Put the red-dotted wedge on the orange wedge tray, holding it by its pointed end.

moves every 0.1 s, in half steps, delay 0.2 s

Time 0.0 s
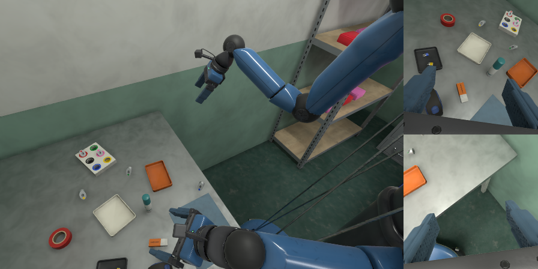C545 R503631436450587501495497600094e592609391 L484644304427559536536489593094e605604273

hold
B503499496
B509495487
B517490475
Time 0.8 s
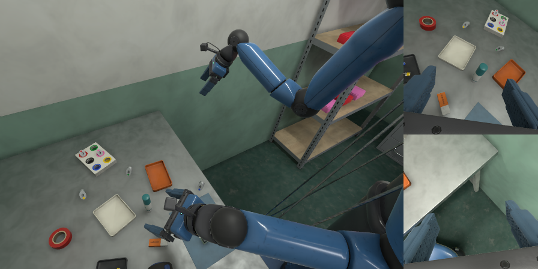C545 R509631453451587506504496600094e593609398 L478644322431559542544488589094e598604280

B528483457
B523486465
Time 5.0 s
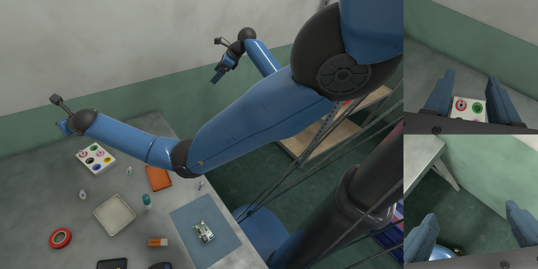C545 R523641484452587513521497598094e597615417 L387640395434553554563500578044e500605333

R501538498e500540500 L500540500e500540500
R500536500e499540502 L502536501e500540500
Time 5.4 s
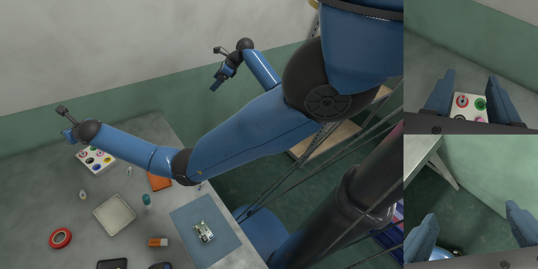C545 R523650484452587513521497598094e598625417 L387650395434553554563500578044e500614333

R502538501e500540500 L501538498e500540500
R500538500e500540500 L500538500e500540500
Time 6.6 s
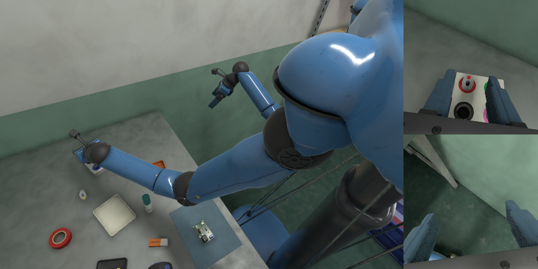C545 R523676484452587513521497598094e597651417 L387675395434553554563500578044e500640333

hold
hold
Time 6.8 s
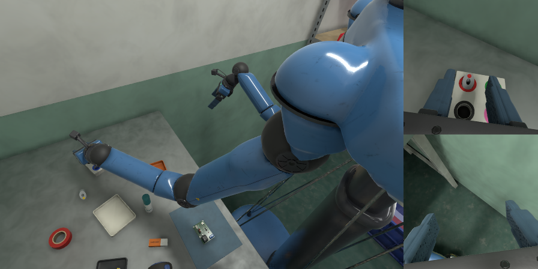C545 R523676484452587514521497598094e597654418 L387676395434553554563500578044e500643333

hold
R500502500 L486518514
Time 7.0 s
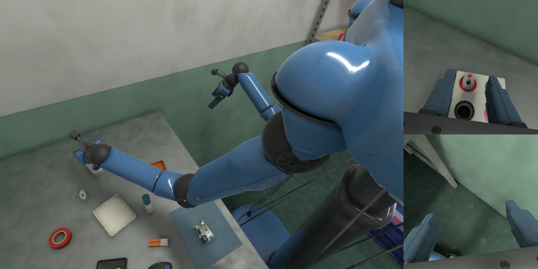C545 R523676484452587513521497598094e597653418 L387676395434553554563500578044e500643333

L471534526
L469536525
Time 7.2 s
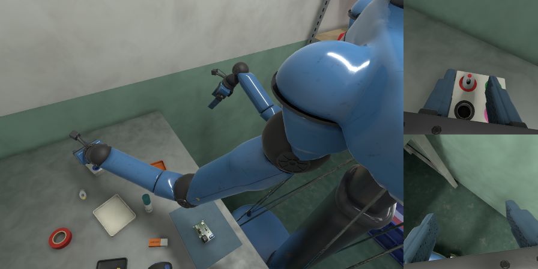C545 R523676484452587513521497598094e597653418 L387676395434553553563500578044e500643333

L473530520
L481522516
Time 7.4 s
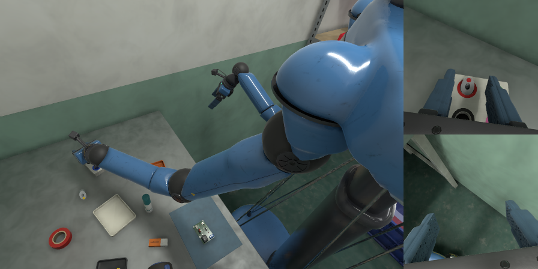C545 R523676484452587513521497598094e597654417 L383680399434553554563500577044e496640335

L487514512
L494508504
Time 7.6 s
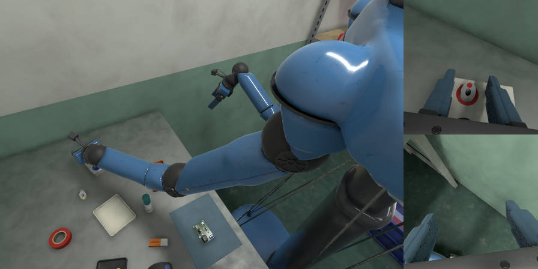C545 R523677484452587513521497598094e597654417 L381684401434553554563500577044e492636337

hold
hold
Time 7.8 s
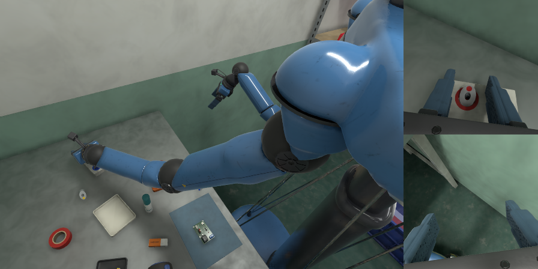C545 R523676484452587513521497598094e597654417 L379685402434553554563500578044e489634339

L500500500
hold
L500498500500500500469
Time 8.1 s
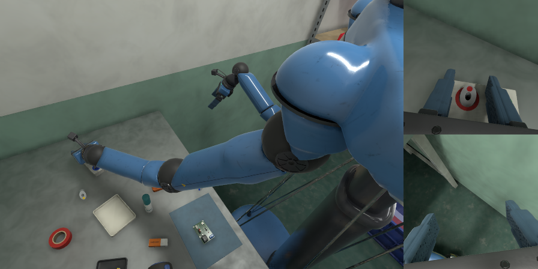C545 R523676484452587513521497598094e597654417 L379685402434553554563500578044e489633339

hold
hold
hold
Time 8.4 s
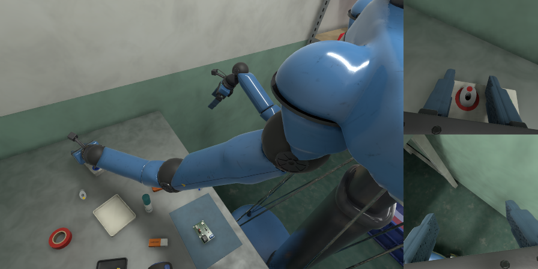C545 R523676484452587513521497598094e597654417 L379685402434553554563500578044e488633339

hold
hold
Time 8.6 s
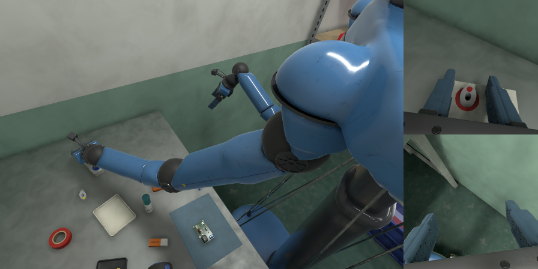C545 R523676484452587513521497598094e597654417 L379685402434553554563500578044e488633339

hold
hold
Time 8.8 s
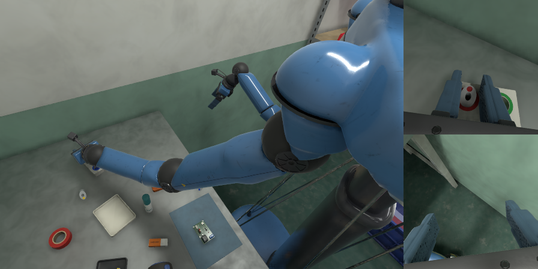C545 R523676484452587513521497598094e597654417 L379685402434553554563500578021e488633339

L502498501
L500488500500500500490
L500474500
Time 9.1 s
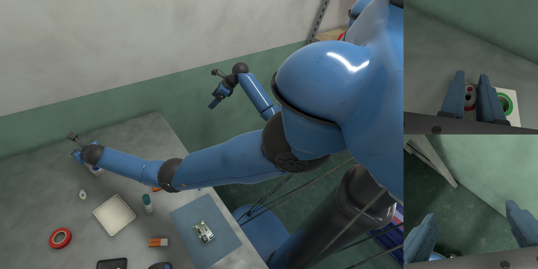C545 R523676484452587513521497598094e597654417 L379685402434553554563500578020e488633339

L500462500
L502454501
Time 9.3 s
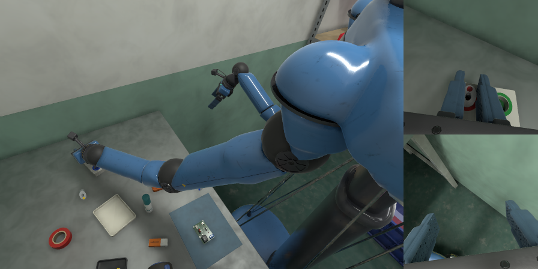C545 R523676484452587513521497598094e597654417 L379684402434553554563500578020e489634339

L500450500
L500456500
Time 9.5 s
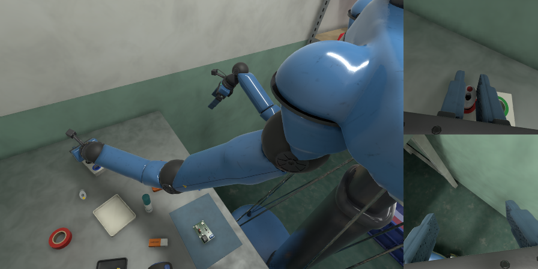C545 R523676484452587513521497598094e597654417 L379680402434553553563500578020e490634338

L500474500
hold
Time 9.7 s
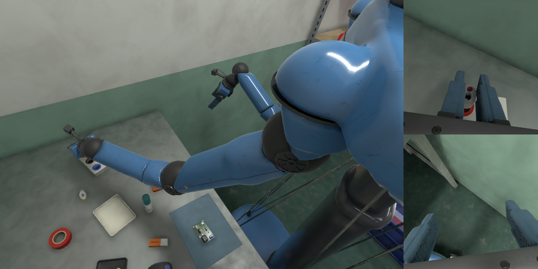C545 R523676484452587513521497598094e597654417 L379675402434553553563500578020e491635338

hold
hold
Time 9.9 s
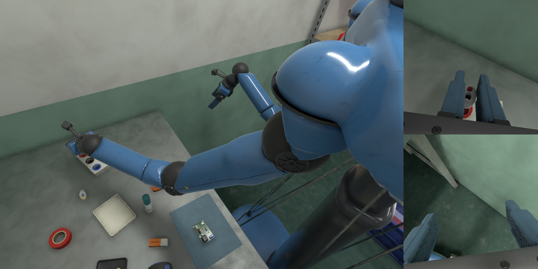C545 R523676484452587513521497598094e597654417 L379671402434553553563500578020e491635338

L524496494
L547492488500502500500
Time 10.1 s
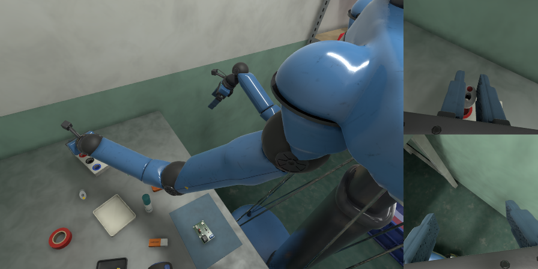C545 R523676484452587513521497598094e597654417 L379671402434553553563500578020e491635338

L565490486
L576488484500504500500
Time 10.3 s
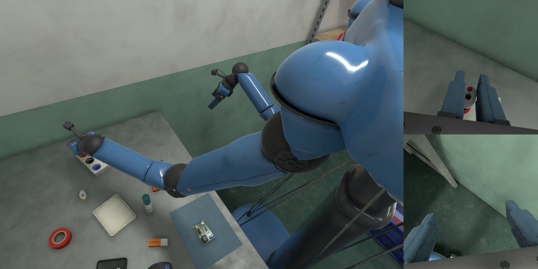C545 R523677484452587513521497598094e597654417 L383671401434553553563500577020e493637337

L589492480500504500500
L596494476502504501500
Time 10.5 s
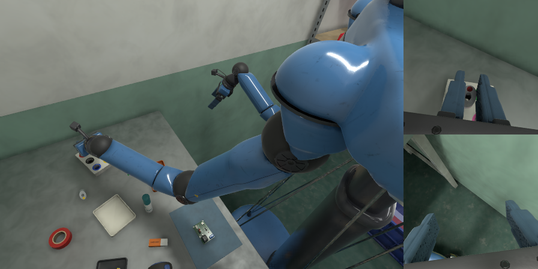C545 R523676484452587513521497598094e597654417 L390670399435553554564500577020e499642335

L601498476502504501500
L603500476500504500500
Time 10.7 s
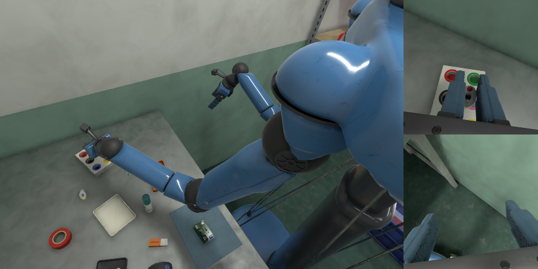C545 R523677484452587513521497598094e597654417 L400669397436553555565500576020e507647331

L603502476500504500500
L603504476500504500500
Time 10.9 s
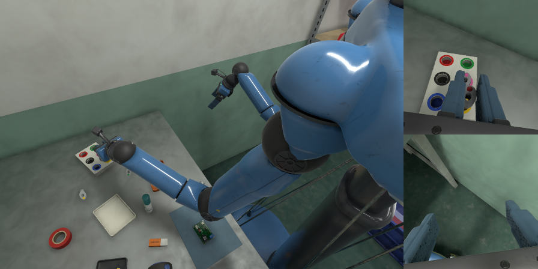C545 R523677484452587513521497598094e597654417 L412669394436553556566500575020e517652327

L603508474500506500500
L603510474
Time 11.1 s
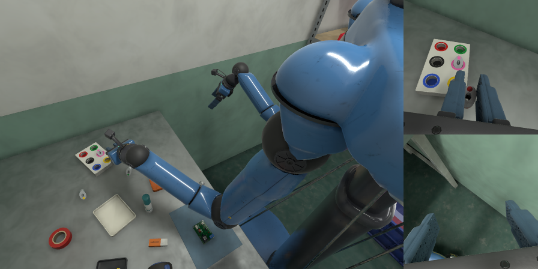C545 R523676484452587513521497598094e597654417 L423669391437553557567500574020e527655323

L600512477500504500500
L596512478500504500500
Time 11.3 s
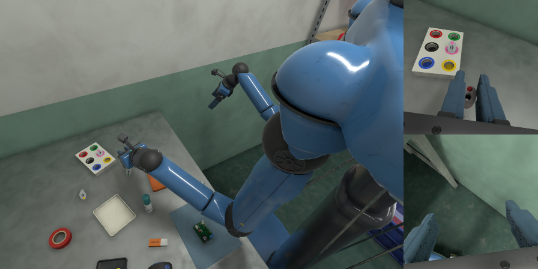C545 R523677484452587513521497598094e597654417 L434670388438553558568500573020e537657318

L586514481502504501500
L573516482
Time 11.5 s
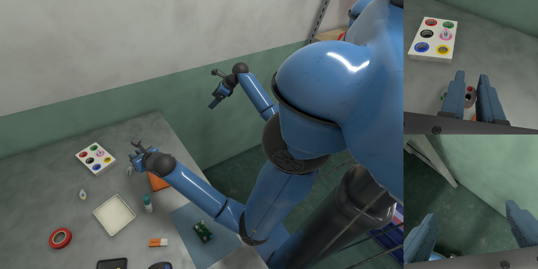C545 R523676484452587513521497598094e597654417 L445671385439553558569501572020e547657313

L559514486500504500500
L545512489
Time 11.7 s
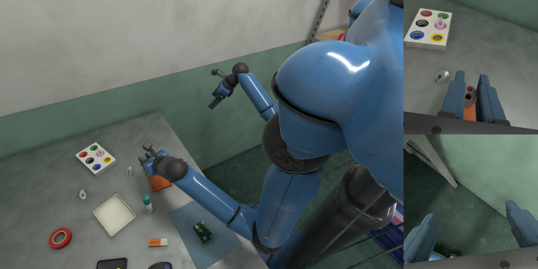C545 R523676484452587513521497598094e597654417 L454673383439553559570500571020e555656308

L524506494
L507502498
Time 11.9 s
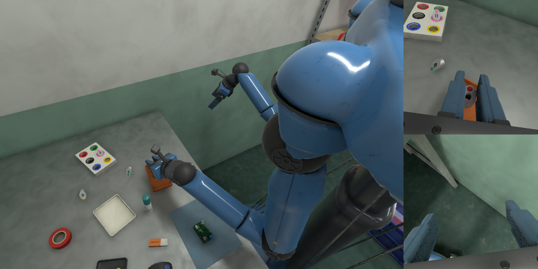C545 R523676484452587513521497598094e597654417 L460674382440553560571500570020e561655304

hold
hold
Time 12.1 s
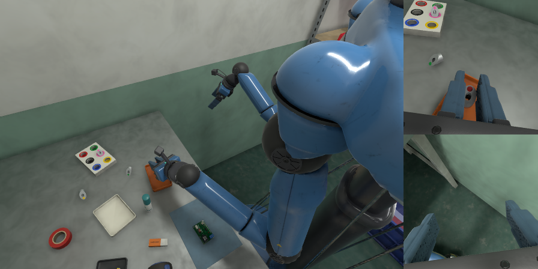C545 R523676484452587513521497598094e597654417 L462675381440553560571500570020e563654302

L500518500
L500536500501500498500
L500542500
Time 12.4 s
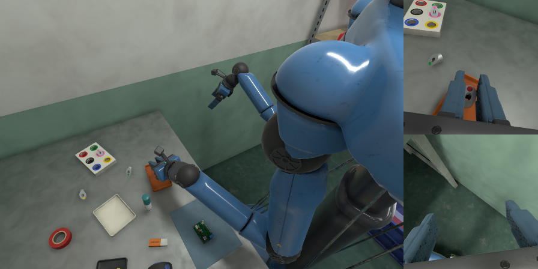C545 R523677484452587513521497598094e597654417 L462675381440553560571500570020e563654301

L500538500
L502530501
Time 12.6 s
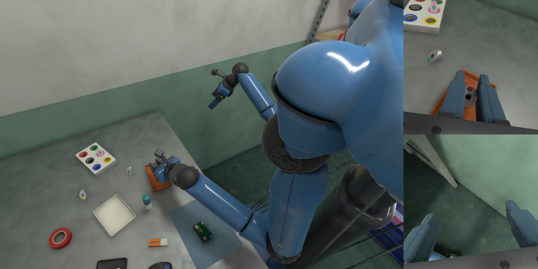C545 R523676484452587513521497598094e597654417 L462679381440553560571500570020e564654301

L502522501
L501512498
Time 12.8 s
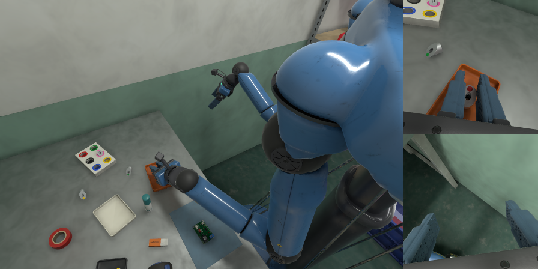C545 R523676484452587513521497598094e597654417 L462683381441553561571500570020e564654301

hold
hold
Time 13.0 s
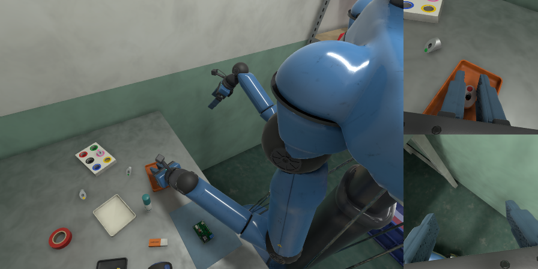C545 R523676484452587513521497598094e597654417 L462686381441553560571500570020e564654301

hold
L500502500498500499525
